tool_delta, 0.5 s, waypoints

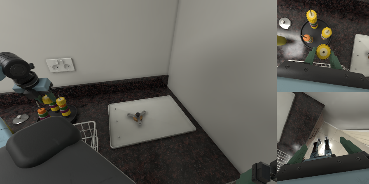R 235 265 55, 12 98 17, 82 0 -57, 110. L -419 348 452, -5 94 35, 99 0 15, 42. Base. Head 35 34. Camera 554, 0 56 83, 100 0 0

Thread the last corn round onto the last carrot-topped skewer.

R500500500500500500500 L504419501500499500490 B500500500 E500500
